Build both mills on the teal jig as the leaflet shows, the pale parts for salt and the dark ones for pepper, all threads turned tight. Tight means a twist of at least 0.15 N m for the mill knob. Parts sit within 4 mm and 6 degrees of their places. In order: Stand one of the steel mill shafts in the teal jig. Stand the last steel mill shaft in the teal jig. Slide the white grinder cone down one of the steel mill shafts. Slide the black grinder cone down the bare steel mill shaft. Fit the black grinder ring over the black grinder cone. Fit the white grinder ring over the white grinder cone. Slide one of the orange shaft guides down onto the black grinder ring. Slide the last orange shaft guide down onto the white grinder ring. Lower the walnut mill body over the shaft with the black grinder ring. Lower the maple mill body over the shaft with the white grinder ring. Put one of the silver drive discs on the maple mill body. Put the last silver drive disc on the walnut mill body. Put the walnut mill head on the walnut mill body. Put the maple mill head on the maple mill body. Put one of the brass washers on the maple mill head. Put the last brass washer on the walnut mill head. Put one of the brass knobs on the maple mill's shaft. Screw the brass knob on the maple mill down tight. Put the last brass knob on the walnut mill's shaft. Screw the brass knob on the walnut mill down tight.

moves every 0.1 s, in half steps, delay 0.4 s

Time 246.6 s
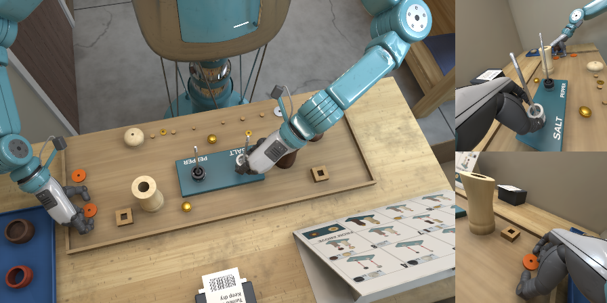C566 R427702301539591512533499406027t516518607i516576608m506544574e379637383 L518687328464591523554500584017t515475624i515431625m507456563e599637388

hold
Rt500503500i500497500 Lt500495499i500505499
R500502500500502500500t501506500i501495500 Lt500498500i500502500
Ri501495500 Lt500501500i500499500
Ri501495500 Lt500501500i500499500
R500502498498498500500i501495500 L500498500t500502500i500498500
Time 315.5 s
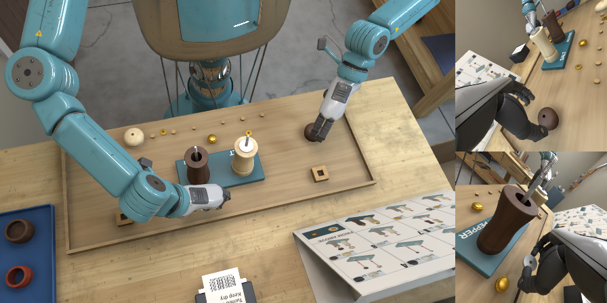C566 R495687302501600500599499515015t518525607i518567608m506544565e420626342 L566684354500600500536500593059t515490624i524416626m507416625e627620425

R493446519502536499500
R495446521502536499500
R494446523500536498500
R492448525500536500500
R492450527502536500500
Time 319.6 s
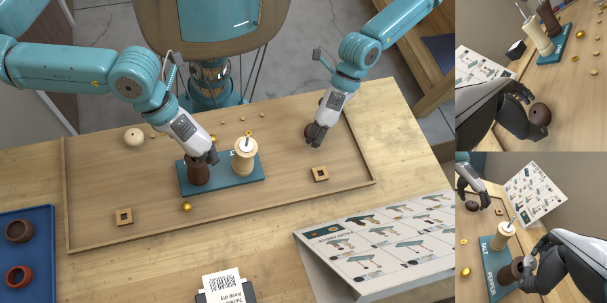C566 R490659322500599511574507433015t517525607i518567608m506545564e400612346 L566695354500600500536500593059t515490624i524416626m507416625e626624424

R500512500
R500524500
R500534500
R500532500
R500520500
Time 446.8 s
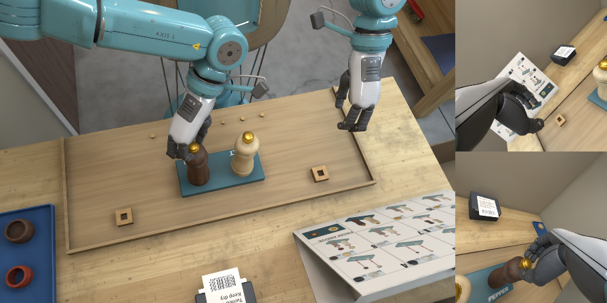C566 R489653322501600501451501413024t515526624i524565625m506566625e435575338 L563642336500600500486500599031t515476624i524430625m507430625e619580402

R498500500500400500500
R500500498500402500500
R500500498502406499500e448496527
R500500498502420499500e475478521
R500498498500436498500e501470513
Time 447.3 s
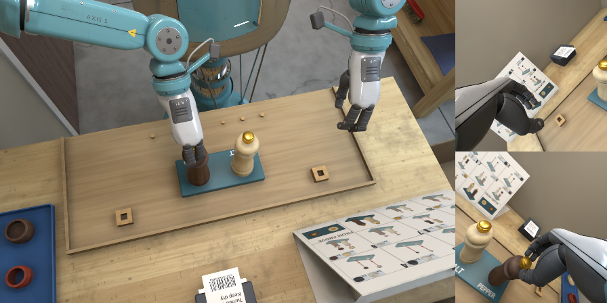C566 R489653322499600501541501409028t515525624i524568625m506569625e411575344 L563642336500600500486500599031t515476624i524430625m507430625e619580402

R500500498500446500500
R501500496498448500500e493522496
R501500496498444500500e474566490
R500500500500440500500e475586486
R500500500500436500500e487588485 Le500500500
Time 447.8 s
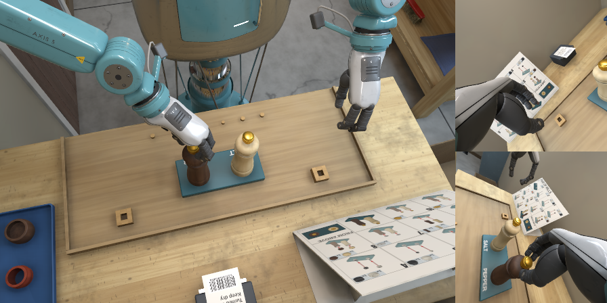C566 R488653322499600501589501455029t515525624i524569625m506569625e405571348 L563642336500600500486500599031t515476624i524430625m507430625e619580402

R500500500500424500500
R500502500500410500500
R502500500500402500500
R502500500500398500500
R502500500500398500500
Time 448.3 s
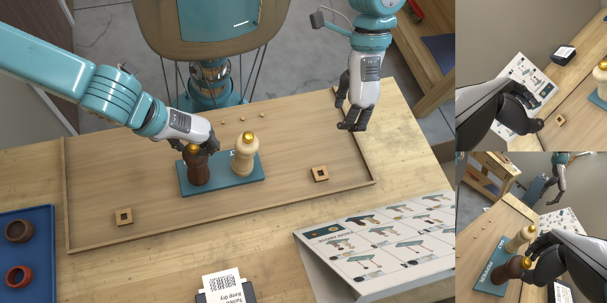C566 R488653321499600500599501511029t515525624i524569625m506569625e402590345 L563642336500600500486500599031t515476624i524430625m507430625e619580402

R502502500500402500500e591506472
R502500500500432502500
R500498500498470501500
hold
hold
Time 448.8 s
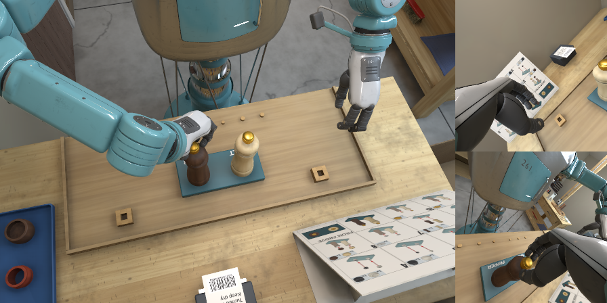C566 R489653321500600500552500585029t515525624i524569625m506569625e421597336 L563642336500600500486500599031t515476624i524430625m507430625e619580402

R500502500500502500500i500499500m500498500
R500502500500504500500t500504500i500496500m500495500
R500502500500502500500m500495500
R498500500500498500500i500495500m500495500
R500500500t500503500i500495500m500495500
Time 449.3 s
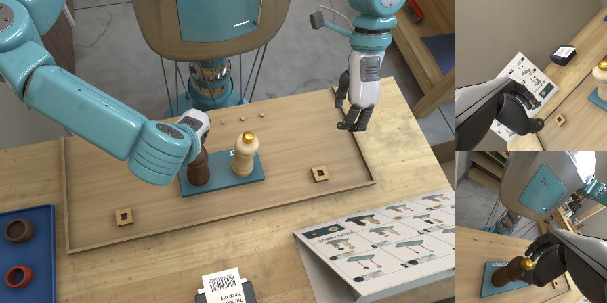C566 R489653321500600500541500591028t515525624i524568625m506568625e425597336 L563642336500600500486500599031t515476624i524430625m507430625e619580402

R500500500500504500500t500498500i500495500m500500499
R500502500500528500500i500497500m500501499
R498502500500556500500t501506498i499498499m500496498
R498500500500584500500t501512497i499496498m500493498e427490522
R498500500500602500500t501511498
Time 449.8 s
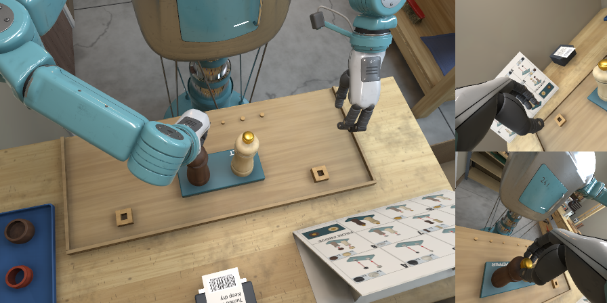C566 R489653321500600500542500591020t515528624i524562626m506563626e424597336 L563642336500600500486500599031t515476624i524430625m507430625e619580402

R498500500500608500500t501511498i499496499
R498500500500606498500t502513497i499495499m500492498e434462536
R500500502500592498500t502515496i499494498m499492497
R500500502500576500500t502516496m499491497e476450521 Le500500500
R500500502500568500500
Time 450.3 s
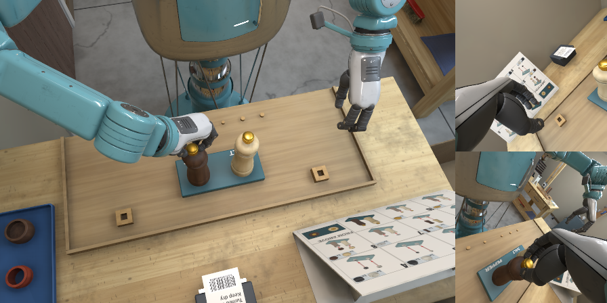C566 R489654321499600500593501537018t514529624i524560625m506562625e406594342 L563642336500600500486500599031t515476624i524430625m507430625e619580402

R498500501500568500500e493470511
R500500502500568498500e491504504
R500500500500568500500e495532497 Le500500500
R500500500500576500500e507548487
R500500498500592500500
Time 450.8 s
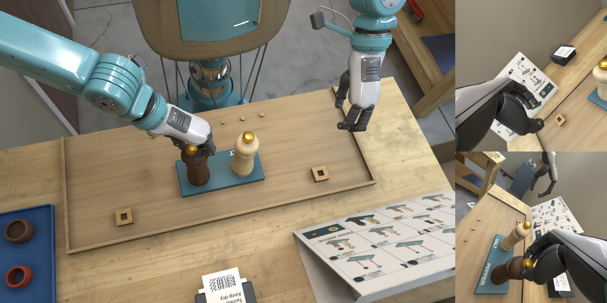C566 R488654322499600500594501466017t515530624i524560625m506562625e400583347 L563642336500600500486500599031t515476624i524430625m507430625e619580402

R502500499500606500500
R502500500498612500500
R502500500498612500500e602496461
R502500500500612500500e613490467
R502500500500614500500t501515495m500490495e610480477
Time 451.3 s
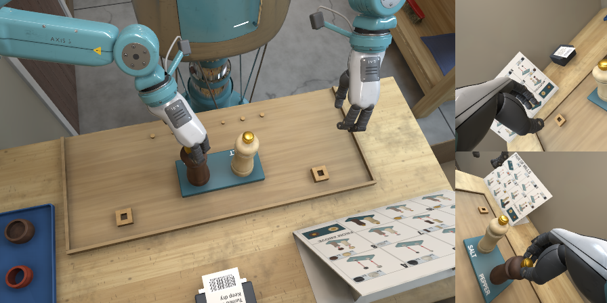C566 R488654322500600501544501410017t515530624i524560625m506562626e405591343 L563642336500600500486500599031t515476624i524430625m507430625e619580402

R502500500500612502500e611462490
R502500500500606502500e602442502
R500500500500590502500e582444511 Le500500500
R500498500500564500500e555470509
R500498500500532500500
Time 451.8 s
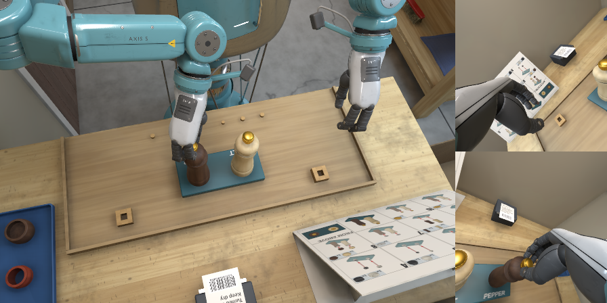C566 R489654322501600500446501416017t515530624i524561625m506562625e432587335 L563642336500600500486500599031t515476624i524430625m507430625e619580402

hold
hold
hold
Rt501509498i499497499m500494498
R500498500500496500500t500501500i500499500m500499500
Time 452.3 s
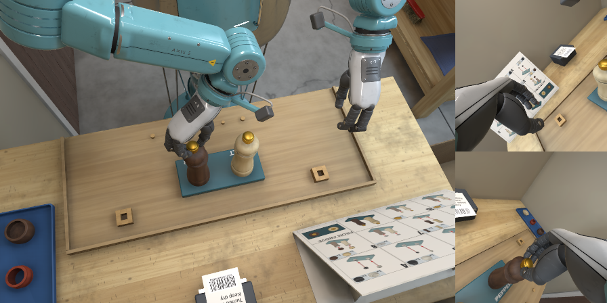C566 R489654322501600500413501451017t515530624i524561625m506562625e444580337 L563642336500600500486500599031t515476624i524430625m507430625e619580402

R500498500500490500500t500499500i500501500m500501500
R500498500500478500500t500499500i500501500m500501500
R498500500500444500500t500498500i500502500m500502500
R498500500500410500500t500498500i500503500m500502500e447480506
R498500500500392500500t500496500i500504500m500504500
R498500500500390500500t500497500e410484514
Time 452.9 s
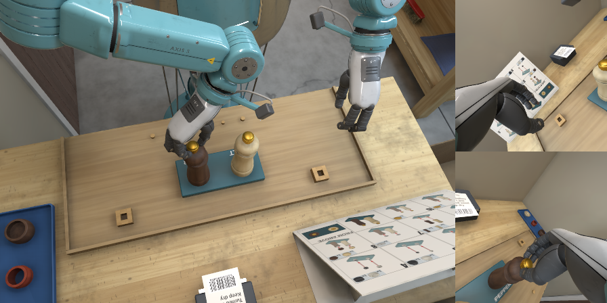C566 R489653322501600500417501444020t515528624i524562625m506564626e443579337 L563642336500600500486500599031t515476624i524430625m507430625e619580402

R498500500500390500500t500499500i500503500
R498500500500390500500m500501499e395500526
R498500500500388500500
R498500500500392500500i499501500m500501500e412504534
R498500500502406500500
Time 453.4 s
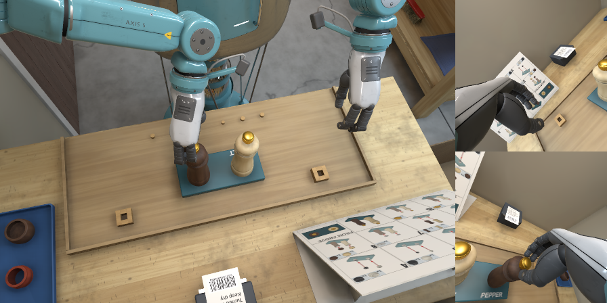C566 R489653322500600500496500400028t515524624i524567625m506568626e423575340 L563642336500600500486500599031t515476624i524430625m507430625e619580402

R500500498502422499500e470482522
R500500498502430499500
R501500496500438500500
R501498496498444500500e496508499
R501498496498448500500e481544493
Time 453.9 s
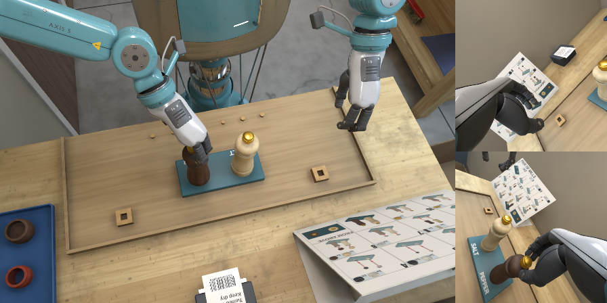C566 R488654322499600501576501435029t515525624i524568625m506569626e404574347 L563642336500600500486500599031t515476624i524430625m507430625e619580402

R500500500500448500500e478568489
R500502500500438500500e486584482
R502502500500422500500e501592480
R500502500500408500500
R502500500500398500500
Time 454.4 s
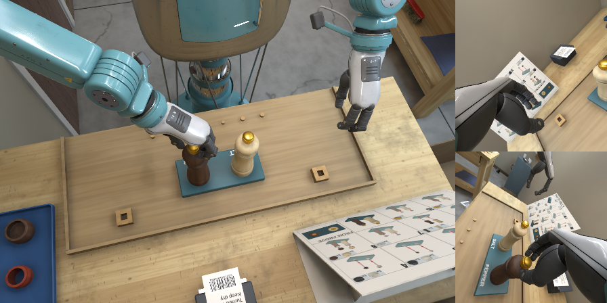C566 R488653321499600500598501481029t515525624i523568625m506569626e402580347 L563642336500600500486500599031t515476624i524430625m507430625e619580402

R502498500500392500500
R502500500500388500500e595516465
R502500500500398500500
R502500500500438500500
R500500500500478502500
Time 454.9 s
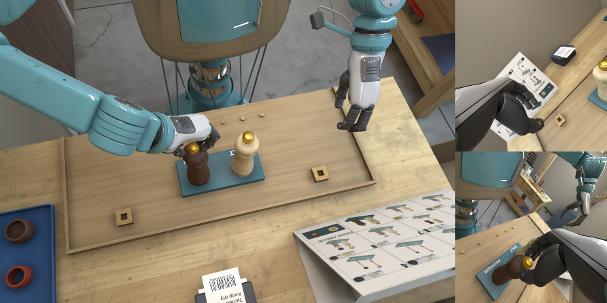C566 R489653321499600500580501560029t515525624i523568625m506569626e411597339 L563642336500600500486500599031t515476624i524430625m507430625e619580402

R498500500
hold
Rt500503500i500498500m500496500
Rt500505500i500496500m500494500
R500502500498502500500
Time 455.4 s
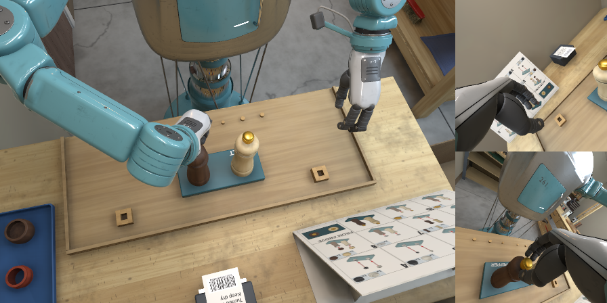C566 R489653321500600500542500591029t515525624i523568625m506569626e424598336 L563642336500600500486500599031t515476624i524430625m507430625e619580402

R500502500498500500500t500504500i500496500m500494499
Rt500501500i500496500m500499499
Rt500499500i500496500
R500500500500506500500t500501500i500501500m500499500
R498500500500530500500t501508498i500498499m500496499
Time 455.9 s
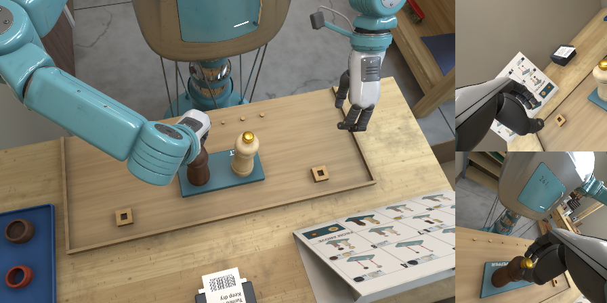C566 R489654321500600499543501590020t515529624i523564625m506564626e424598336 L563642336500600500486500599031t515476624i524430625m507430625e619580402

R498500500500558500500t502514496i499496498m500494498e447492514
R498502500500584500500m500494498
R498500500500602500500i499495499m499493498e416480531
R498500500500612500500t502513497i499494499m499492497
R498500500500608498500t502515496i499493498m499491496e436454536
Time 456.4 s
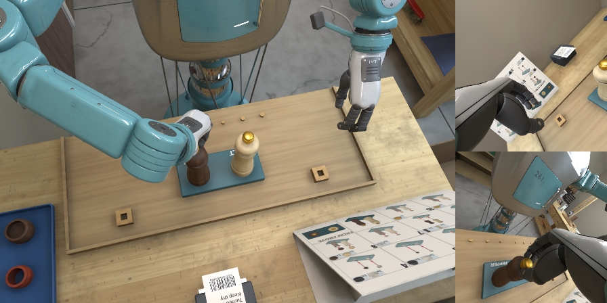C566 R489654321499600499561501579018t515530624i524563625m507563625e418597337 L563642336500600500486500599031t515476624i524430625m507430625e619580402

R498500501500592498500
R498500501500576500500i499493498
R500500502500570500500m500492497
R500502502500570500500e490496506
R500500502500570500500e494520501 Le500502500
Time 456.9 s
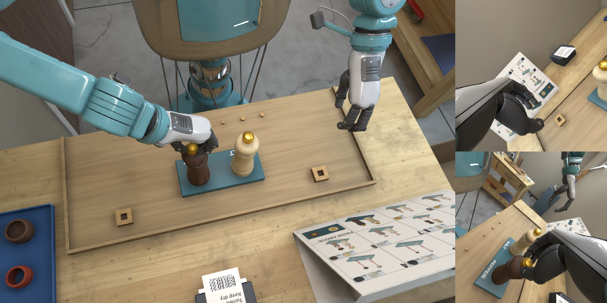C566 R488654321499600500600501499017t515530624i524562625m506562625e401588345 L563642336500600500486500599031t515476624i524430625m507430625e619580402

R500500500500572500500
R500502498500582500500
R502500499498594500500
R502500500498604500500
R500500500500608500500e591494462
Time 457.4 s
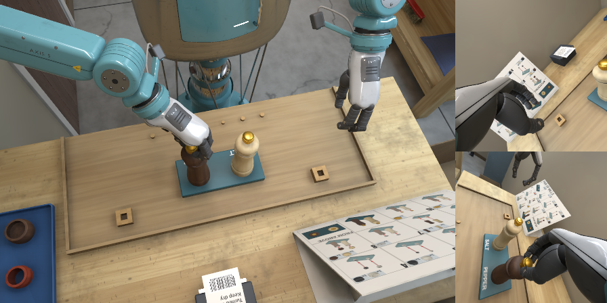C566 R488654322499600501580502440017t515530624i524562625m506562625e399587347 L563642336500600500486500599031t515476624i524430625m507430625e619580402

R500502500500612500500
R502500500500612500500e608502470
R502502500500612500500e608502478
R502502500500612502500e607474491
R501500502500602502500e596448504
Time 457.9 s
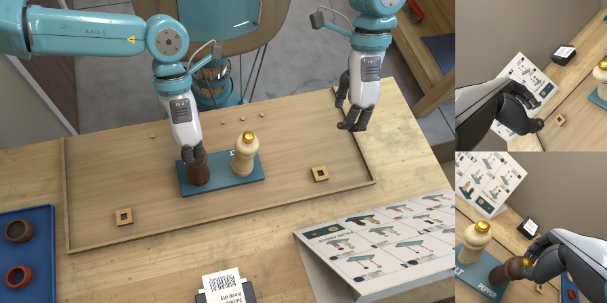C566 R488654322501600501499501400017t515531624i524562625m506562625e418587338 L563642336500600500486500599031t515476624i524430625m507430625e619580402

R500500502500584502500e573452511 Le496488499
R500500500500556500500e547474509 Le499502498
R500500500500526500500
R500500498
hold
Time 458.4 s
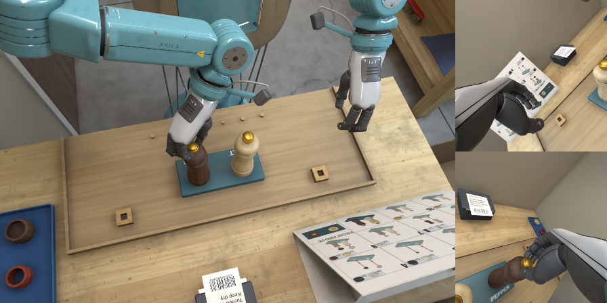C566 R489654322501600500419500441017t514531624i524562625m506563625e442580337 L563642336500600499486501599031t515476624i524430625m507430625e619579402

hold
R500500500500498500500t501508498i499496499m500495498
R500500500500496500500t499500500i500499500m500499500
R500498500500490500500t500499500i500501500m500501500
R500500500500480500500t500499500i500502500m500502500
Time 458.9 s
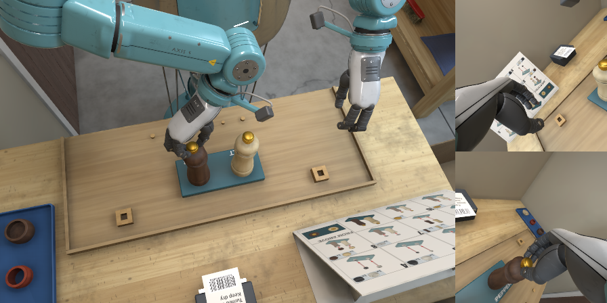C566 R489654322501600500413500451017t514531624i524562625m506563625e445579337 L563642336500600500486500599031t515476624i524430625m507430625e619580402

R498500500500448500500t500498500i500503500m500503500
R498500500500414500500t500498500i500503500m500503500e445478505
R498500500500396500500t500496500i500503500m500503500
R498500500500394500500t500497500e415482513
R498500500500396500500t501499500m500502500
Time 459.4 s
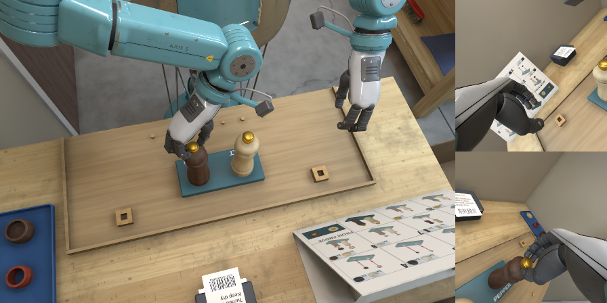C566 R489654322501600500424501434022t514528624i524565625m506565626e441578337 L563642336500600500486500599031t515476624i524430625m507430625e619580402

R500498500500394500500t501500500i500501500
R498500500502394500500t501500500e403508528
R498500500502396500500i500501500
R499500498500400500500e431500531
R499500498500404498500e463484526
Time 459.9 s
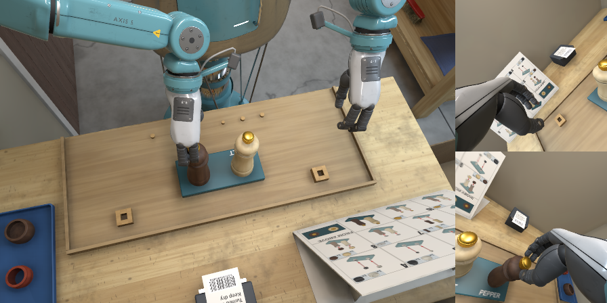C566 R489654322500600501511501401028t514525624i524568625m506569626e419575341 L563642336500600500486500599031t515476624i524430625m507430625e619580402

R500500498500418498500e491466519
R501498496500436498500e502478509
R503498497500446500500e492514498
R502500499500446500500e478554491
R500500500500440500500e472582487
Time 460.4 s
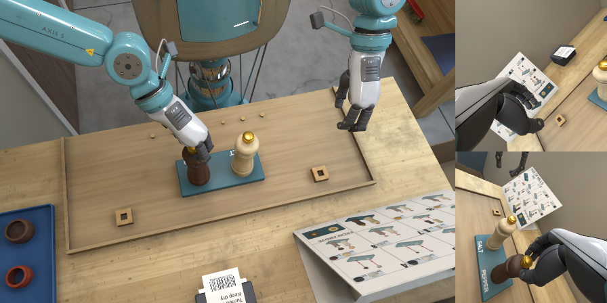C566 R488654322499600501584501446029t515525624i524569625m506569626e405572348 L563642336500600500486500599031t515476624i524430625m507430625e619580402

R500500500500430500500e485594484 Le500500500
R500500500500424500500
R500502500500412500500
R502500500500400500500
R502500500500394500500
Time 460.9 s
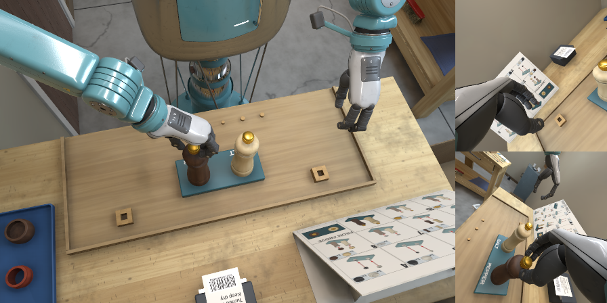C566 R489654321499600501600501497029t515525624i524569625m506569626e401586346 L563642336500600500486500599031t515476624i524430625m507430625e619580402

R502500500500392500500
R502502500500392500500e597510472
R502502500498398500500
R500500500498432501500
hold
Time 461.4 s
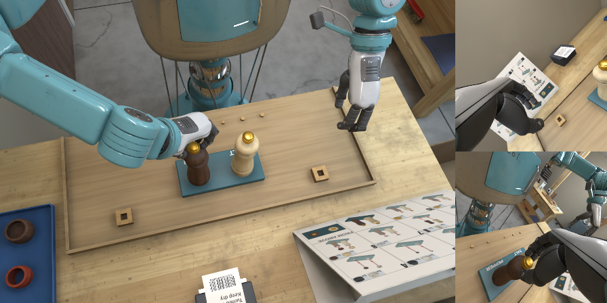C566 R489653321499600500565500576029t515525624i524569625m506569626e417597338 L563642336500600500486500599031t515476624i524430625m507430625e619580402

R498500500500496502500
hold
hold
R500500498t500502500i500498500m500497499
R501500496t500505500i500495500m500494499
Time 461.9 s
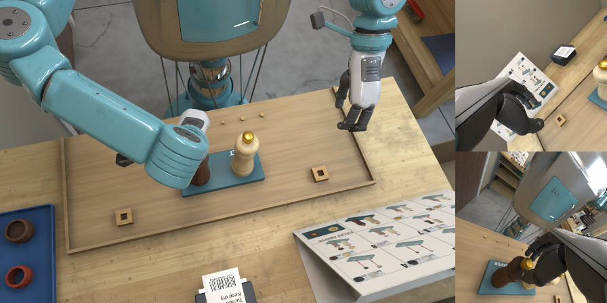C566 R489654321500600500521500598029t515525624i524569625m506569626e430598335 L563642336500600500486500599031t515476624i524430625m507430625e619580402

Ri500495500
Rt500504500i500495500m500501500
Rt500499500i500495500m500502500
Rt501500500i500499500m500499500
Rt501509498i499496499m500494499
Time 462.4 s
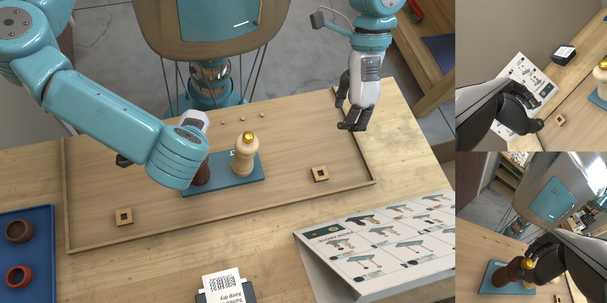C566 R489654321500600500521500598022t515529624i524565625m506565625e431598335 L563642336500600500486500599031t515476624i524430625m507430625e619580402

R500502500500504500500t502517495i498494497m500491497
R500502500500528500500t501511497i499495498m500495498
R500500500500554500500t501511497i499494498m500494498e451494509
R498500500500570500500t501513496i499493498m499493497
R499500498500576500500t503515495i499492498m499492497
R499500498500566498500t504518494i499492497m499491496e438492518
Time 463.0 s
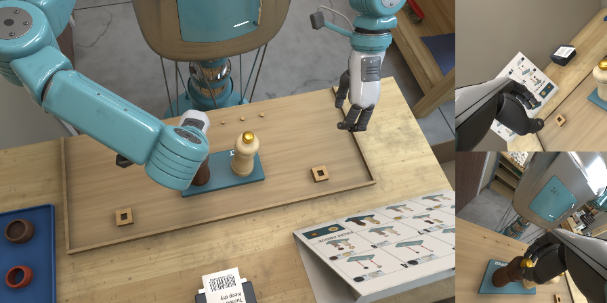C566 R489654321499600500525500597018t515531624i524563625m507564625e428598335 L563642336500600500486500599031t515476624i524430625m507430625e619580402

R500500500499554498500t505520493i498491497m500490496
R500500500500548500500i498490497m500489496
R498500500500544500500t506520493
R498500500500532500500t506517494i498492497m499490496
R498500500500522500500t507519494i498491497m499489496
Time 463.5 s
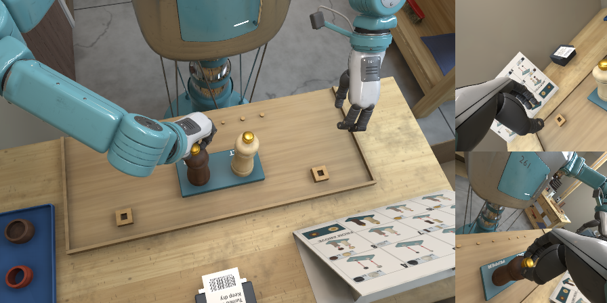C566 R489654321499600500575500566016t512532623i524562625m506564625e413596339 L563642336500600500486500599031t515476624i524430625m507430625e619580402

R500500498500516500500t508520493m499488495
R500500498500516500500
R500500500500516500500
R498500500500518500500e488486507
R498500500500528500500
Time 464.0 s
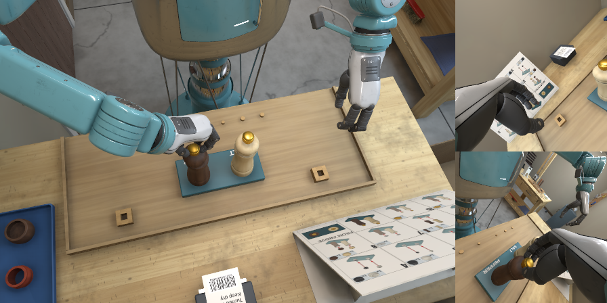C566 R489654321499600500592501540016t512532623i524561625m506564625e407595342 L563642336500600500486500599031t515476624i524430625m507430625e619580402

R498500500500540500500
R500500500500546500500
R498500500498544500500t509520493
R500500500498534500500
R500500500500524500500
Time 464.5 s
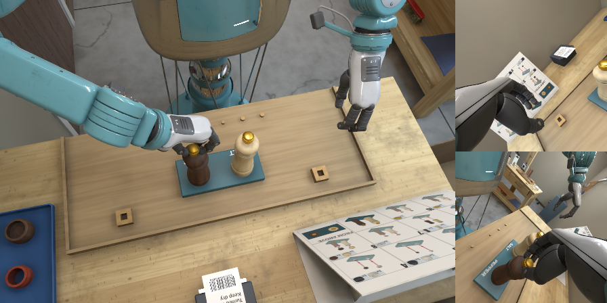C566 R489654321499600500598501521016t512532623i524561625m506564625e403592344 L563642336500600500486500599031t515476624i524430625m507430625e619580402

R498500500502518500500
R498500500500516500500e497484503
R500500500500516500500
R500500500500518500500t510521493i497491497
R499500498500528500500
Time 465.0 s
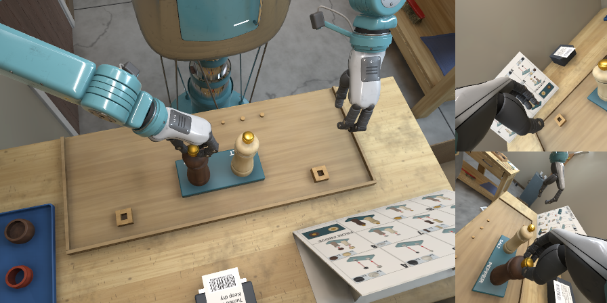C566 R489654321500600500600500490016t512532623i524561625m506564625e400589346 L563642336500600500486500599031t515476624i524430625m507430625e619580402

R498500500500538500500
R498500500500534500500
R500500500500522500500
Rt503519493
R500500500500504500500t500518493i499492497m500486494
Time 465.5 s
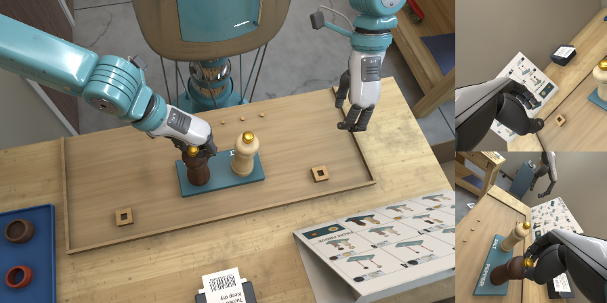C566 R489654321500600500596500471016t513532624i524561625m506564625e399585347 L563642336500600500486500599031t515476624i524430625m507430625e619580402

Rt495509497i500496499m500489496
Rt495511496m500488495
Rt494510497i500498500m500490496
Rt497506498i500499500m500495498
R500498500t500501500i500500499m500499500
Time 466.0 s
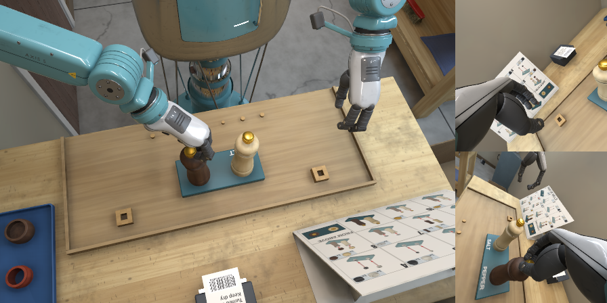C566 R489654321500600500591500458009t523537623i522557624m506563625e399584347 L563642336500600500486500599031t515476624i524430625m507430625e619580402

Rt501500500i500501500m500501500
Rt501499500i500502500m500501500
Rt500499499i500503500m500502499
Rt500498500i500503500m500502500
R500500500500496500500t497493500i500506501m500505500
R500500500500488500500t495493501i500507501
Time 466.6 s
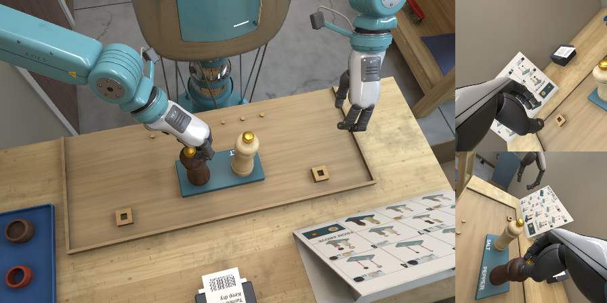C566 R489654321500600500591500458013t523534624i523558624m505565625e399584347 L563642336500600500486500599031t515476624i524430625m507430625e619580402

R500502500500472502500t494494501i501506501m501502500
R500502500500452502500e501524494
R500500500500440500500t497498500i501502500e502548490
R500500500500456498500i500501500
R500500500500480498500
